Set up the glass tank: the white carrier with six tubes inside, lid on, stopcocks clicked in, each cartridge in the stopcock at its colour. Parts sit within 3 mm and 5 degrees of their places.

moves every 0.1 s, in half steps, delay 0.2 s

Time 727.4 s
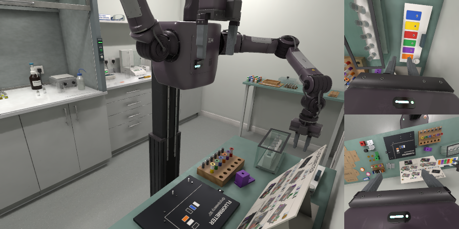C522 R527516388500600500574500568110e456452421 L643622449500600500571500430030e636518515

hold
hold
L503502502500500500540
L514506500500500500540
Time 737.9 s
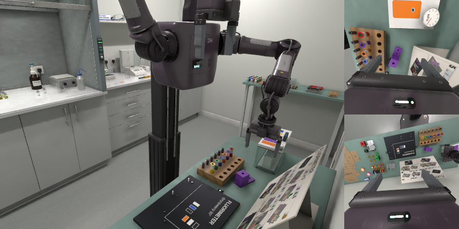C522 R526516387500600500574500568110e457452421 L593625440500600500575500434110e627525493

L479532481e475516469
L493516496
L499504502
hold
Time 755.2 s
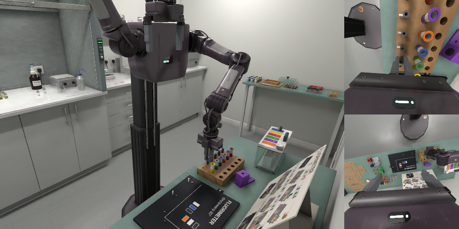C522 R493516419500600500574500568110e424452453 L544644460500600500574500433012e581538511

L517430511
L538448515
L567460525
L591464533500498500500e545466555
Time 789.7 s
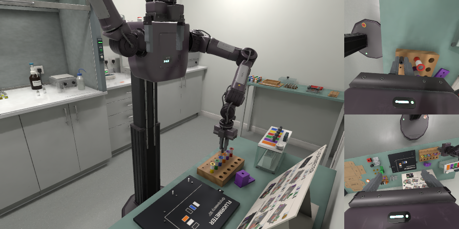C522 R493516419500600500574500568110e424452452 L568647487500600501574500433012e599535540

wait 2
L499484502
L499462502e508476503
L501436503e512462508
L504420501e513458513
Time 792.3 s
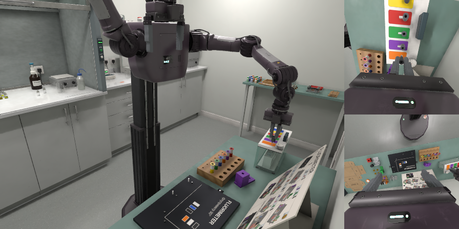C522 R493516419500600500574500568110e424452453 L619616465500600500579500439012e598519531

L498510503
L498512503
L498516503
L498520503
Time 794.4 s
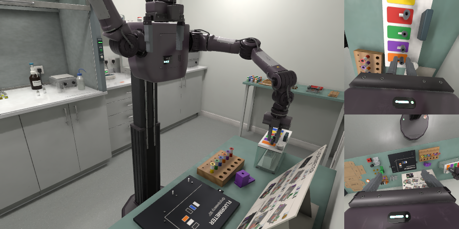C522 R493516419500600500574500568110e424452453 L619621465500600500579500439022e598520530

L468466498500500500507
L438486496500502500500
L412508493500504500511
L398526491500504500500
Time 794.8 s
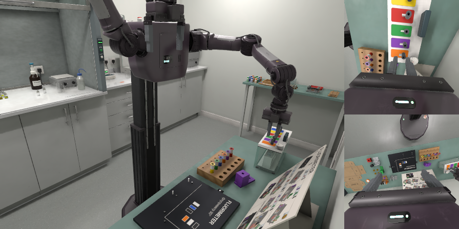C522 R493516419500600500574500568110e424452452 L614614464500600500579500439022e599517532

L397532490500504500500
L397536490500504500500
L397538490500504500500
L400540492500504500500e475524458
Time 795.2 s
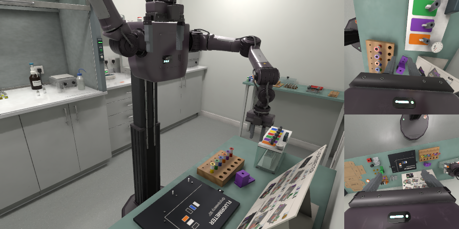C522 R493516419500600500574500568110e424452452 L592620462500600500577500436033e597522529

L402542493500504500500
L404542493500504500500
L411544494500504500500
L438536496
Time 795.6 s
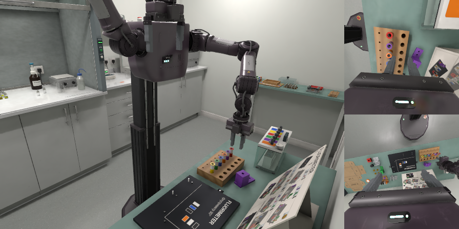C522 R493516419500600500574500568110e424452452 L573628460501600500575500434033e593526523

L465528499499502502500
L487514501
L498504503
hold
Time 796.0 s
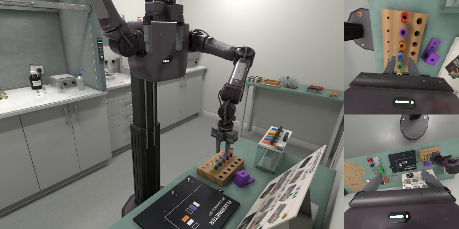C522 R493516419500600500574500568110e424452452 L558637458500600500574500433033e587533517

hold
L501512503
L501526503
L501532503
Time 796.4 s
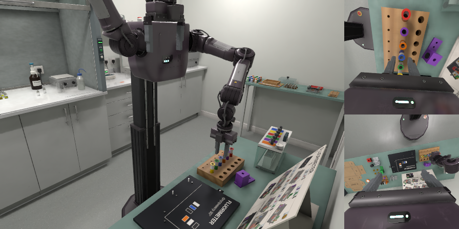C522 R493516419500600500574500568110e424452452 L558637458500600500574500433033e587533517

L501528503500500500478
L499518504
L501508503
hold
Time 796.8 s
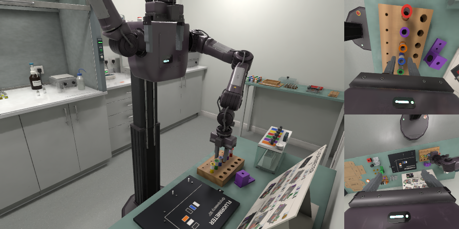C522 R493516419500600500574500568110e424452452 L558644458500600501574500433033e585537516

hold
hold
hold
hold
hold
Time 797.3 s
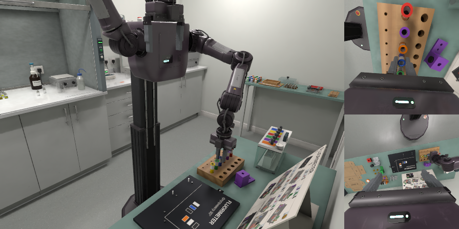C522 R493516419500600500574500568110e424452452 L558644458500600500574500433020e585537516

hold
L499500504
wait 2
L501482506
L499460504
L501430503e514460500
L501410503
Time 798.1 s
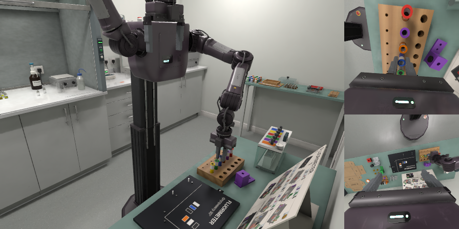C522 R493516419500600500574500568110e424452452 L558640458500600500574500433020e587535517

L506416506
L514434511
L542446523500498500500
L571452534
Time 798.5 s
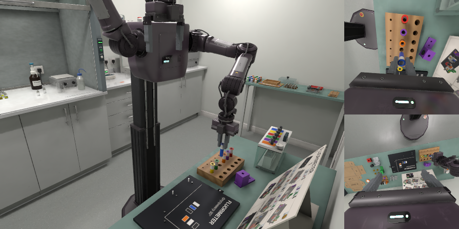C522 R493516419500600500574500568110e424452452 L559625459500600500574500433020e590527518

L589458543500498500500
L594464549500498500500e532468564
Re507498500 L594466549500498500500e526466562
Re506502502 L595468548500496500500e521460556
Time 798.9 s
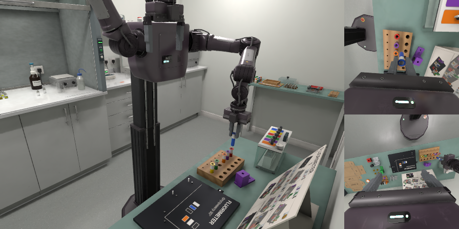C522 R493516419500600500574500568110e424452452 L575615466500600500575500434020e597521529

L594472549e516464556
L597470546501498498500e512474551
L595474548501498498500e508484543
L595474548500496500500e506486542
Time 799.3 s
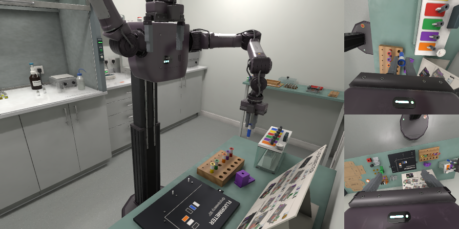C522 R493516419500600500574500568110e424452453 L599607478500600500576500435020e603511547

L597474549e504490538
L597476549500498500500e502488530
L597478549501496498500
L595480548
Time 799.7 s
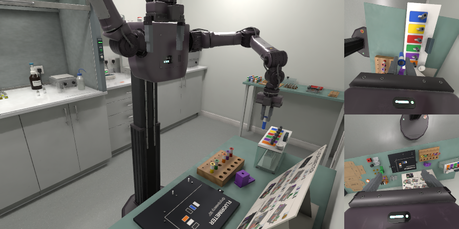C522 R493516419500600500574500568110e424452453 L621602489499600500578500437020e604508557

L592488545501498498500
L584496540500498500500
L555508529
L528516516499498497500
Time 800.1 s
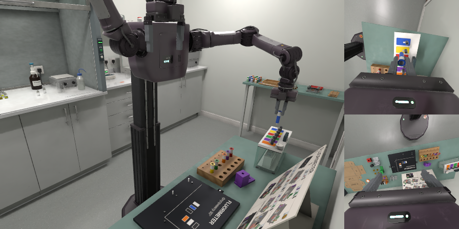C522 R493516419500600500574500568110e424452453 L642600499499600500579501439020e604508558

L508510505
hold
L494498501500500500500
hold
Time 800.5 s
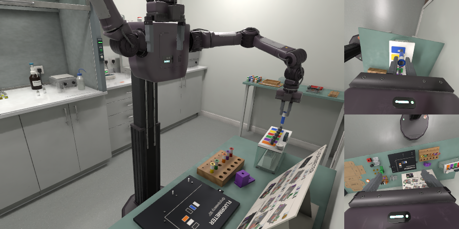C522 R494516419500600500574500568110e424452453 L646602500500600500579500439020e604509558

hold
L497502501
L496506499501500498500
L496510499
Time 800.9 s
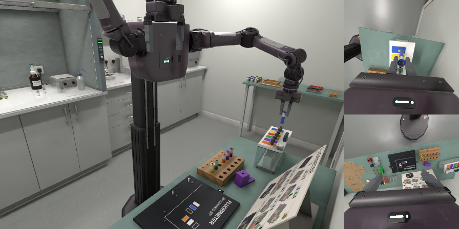C522 R493516419500600500574500568110e424452453 L646602500500600500579500439020e604509558

L497512501
L497514501
L496518502
L496524502
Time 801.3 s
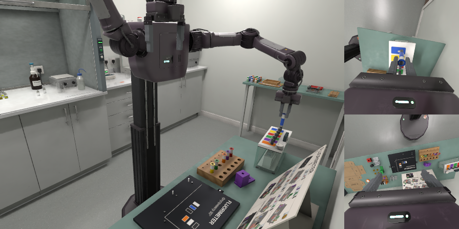C522 R493516419500600500574500568110e424452453 L646605500501600501580500439020e605511557

L496528502
L498524503
hold
L498514506
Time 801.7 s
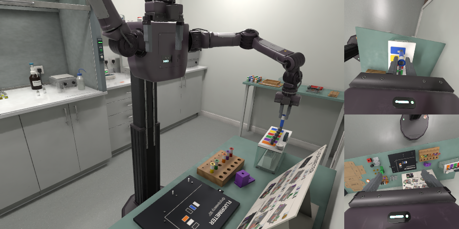C522 R492516420500600500574500568110e424452452 L646606500502600500580499439020e605512556

L497506505
L497504505
L497504505
hold
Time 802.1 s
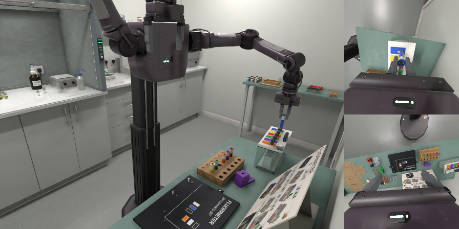C522 R494516419500600500574500568110e425452452 L646606500501600500580500439020e605511557

hold
L497504505502500501513
hold
hold
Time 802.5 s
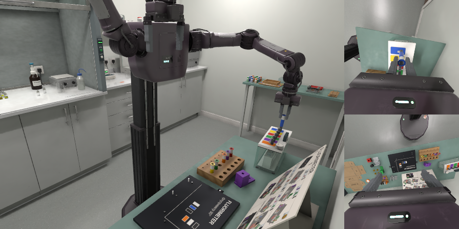C522 R493516419500600500574500568110e424452453 L646606500501600500580499439020e605512557

hold
hold
hold
hold
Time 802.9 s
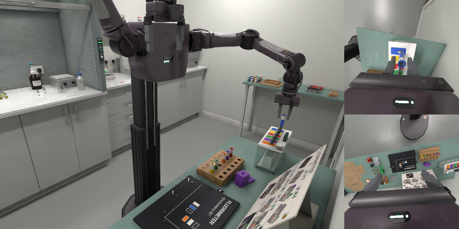C522 R493516419500600500574500568110e424452453 L646607500501600501580500439033e605512557

hold
hold
hold
L496498499
L494496498
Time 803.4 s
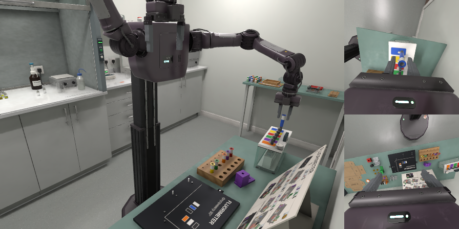C522 R493516419500600500574500568110e424452453 L646607500500600501580500439033e605512557

hold
hold
hold
L497482501
L497466501
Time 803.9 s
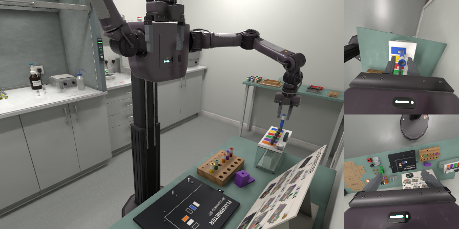C522 R493516419500600500574500568110e424452453 L645607500500600501579500439033e605512557

L494456498e498476496
L483456496
L460472481501502498500
L434496466
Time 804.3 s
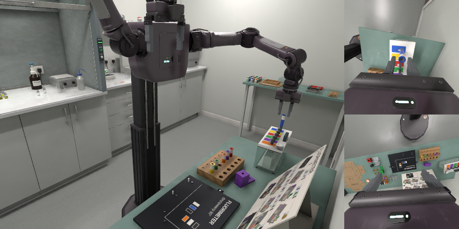C522 R493516419500600500574500568110e424452453 L645600500501600501579500439033e604507558

L417512456500502500500
L409522453
L406528451499502502500
L407530452e497512460
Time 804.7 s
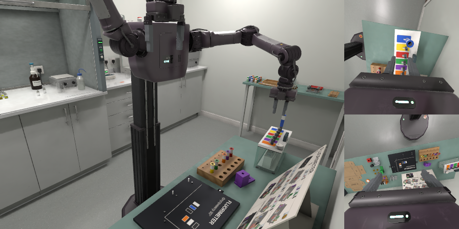C522 R493516420500600500574500568110e424452453 L630600492501600501579500438033e604508556

L408534455500502500500e494514453
L409534453500504500500e492514447
L409534453
L409532453
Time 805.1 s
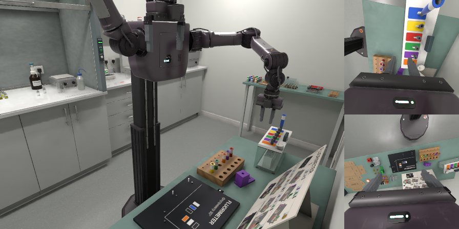C522 R493516419500600500574500568110e424452452 L613606482501600501578500437033e604510550

L410536456500502500500
L411534454
L411534454497502501500
L412534452497504501500
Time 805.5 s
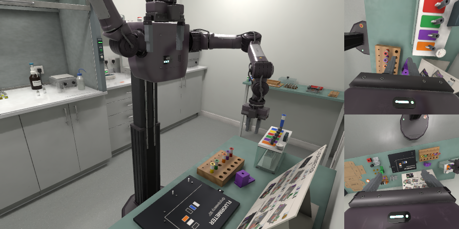C522 R493516419500600500574500568110e424452453 L591615470501600501577500436033e600517534

L411536454e461526432
L411538454500502500500e453526429
L412538455500502500500e448530433
L412538455e443532437
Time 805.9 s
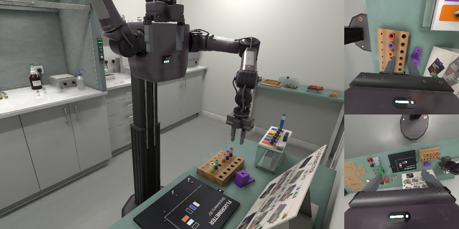C522 R493516419500600500574500568110e424452453 L571623459501600501575500434033e591523519

L416540457499502502500
L424540463
L446532472498502499500
L469524485
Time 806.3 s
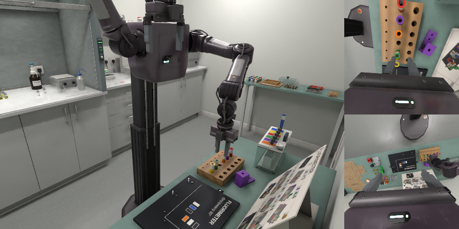C522 R493516419500600500574500568110e424452453 L552632448500600501574501433033e578530506

L488512497
L498502503
hold
hold
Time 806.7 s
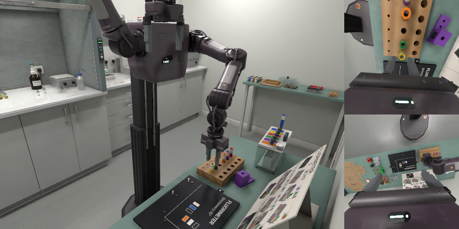C522 R493516419500600500574500568110e424452453 L546637445501600500574500433033e574533503

hold
hold
L501498503
L504498505
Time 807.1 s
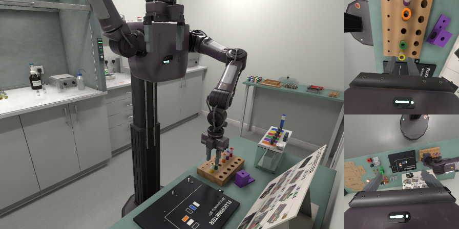C522 R493516419500600500574500568110e424452453 L546637445501600500574500433033e574533503

hold
hold
hold
hold
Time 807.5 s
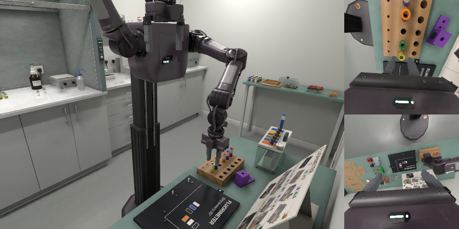C522 R493516419500600500574500568110e424452453 L546637445501600500574500433033e575533504

L499514504
L499526504
L501530503
L499528502499500502478
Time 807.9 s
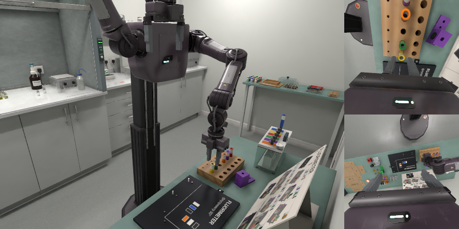C522 R493516419500600500574500568110e424452453 L546638445501600500574500433033e574534504

L499520504
L501508503
hold
hold
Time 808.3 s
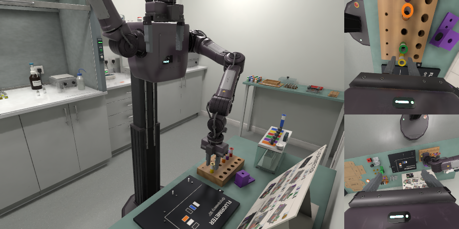C522 R493516419500600500574500568110e424452453 L546644445500600500574500433033e572537504

hold
hold
hold
L501482503
L499462504
